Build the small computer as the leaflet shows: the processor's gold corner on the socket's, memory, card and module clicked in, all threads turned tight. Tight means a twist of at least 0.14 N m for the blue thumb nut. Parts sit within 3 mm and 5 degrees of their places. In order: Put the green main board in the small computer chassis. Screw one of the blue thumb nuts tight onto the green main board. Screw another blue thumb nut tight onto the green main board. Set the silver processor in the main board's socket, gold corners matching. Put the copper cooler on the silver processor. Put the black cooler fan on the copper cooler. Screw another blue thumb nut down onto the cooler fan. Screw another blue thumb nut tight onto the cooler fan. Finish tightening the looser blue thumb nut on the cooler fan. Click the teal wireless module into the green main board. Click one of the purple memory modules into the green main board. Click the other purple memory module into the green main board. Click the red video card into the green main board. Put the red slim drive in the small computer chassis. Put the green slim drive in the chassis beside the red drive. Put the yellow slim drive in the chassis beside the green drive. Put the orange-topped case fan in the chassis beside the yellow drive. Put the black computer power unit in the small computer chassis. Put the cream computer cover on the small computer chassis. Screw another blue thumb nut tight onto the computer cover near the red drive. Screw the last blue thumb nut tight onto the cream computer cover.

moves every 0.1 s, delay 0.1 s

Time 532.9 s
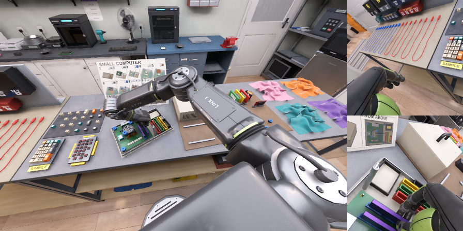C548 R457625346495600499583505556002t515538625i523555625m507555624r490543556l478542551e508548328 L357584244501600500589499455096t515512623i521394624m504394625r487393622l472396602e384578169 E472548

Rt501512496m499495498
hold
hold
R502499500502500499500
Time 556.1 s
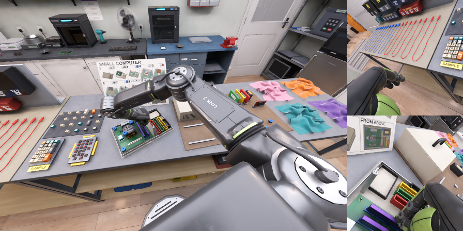C548 R457623346500600500583500556000t513543624i524544623m505549624r490543556l478542551e506547327 L357584244500600500589500455096t515512623i521394624m504394625r487393622l472396602e385578169 E472548

Rt503514495i498499499m500494497r500499501
hold
Rl501500501
Rm500494497r499500501
hold
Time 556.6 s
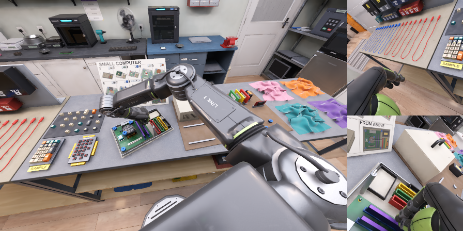C548 R457622346500600500583500556000t513543624i522546624m506550625r490542557l478542552e506547327 L357584244501600500589500455096t515512623i521394624m504394625r487393622l472396602e384578169 E472548

Rt502507498i501500500m500497499r500501498l500501498
Rt501501499i502503501m500501500r500501499l500500499
Rt501500499i502504501r500499502l500499502
Rr500498505l501498504
Rt501503499m500499500l501499504
R501501499i501503500
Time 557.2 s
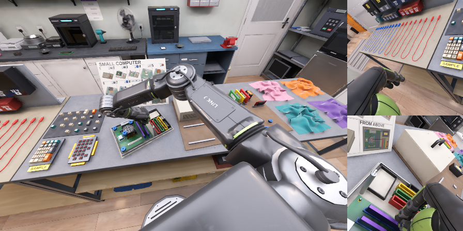C548 R457622346500600500583500556000t513542623i524547625m506551625r490541560l479540555e506547327 L357584244500600500589500455096t515512623i521394624m504394625r487393622l472396602e384578169 E472548

R501504499
R501506499
R501506499l500500499
R501506499500499500500
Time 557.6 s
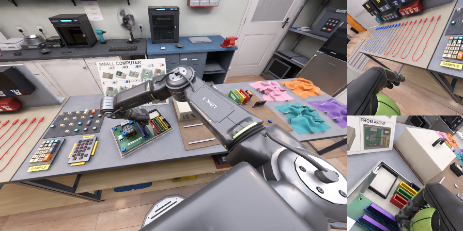C548 R457624346500600500583500556000t513542624i524547625m506551625r490541561l479540555e506548326 L357584244500600500589500455096t515512623i521394624m504394625r487393622l472396602e384578169 E472548

R501506499t501506498i500501500m500497499
R501509499500500500500t502513495i499494497m500494497r500500499
R500511499t503519492i497492496m499491496r500501498l500500498
R500513499r500501497
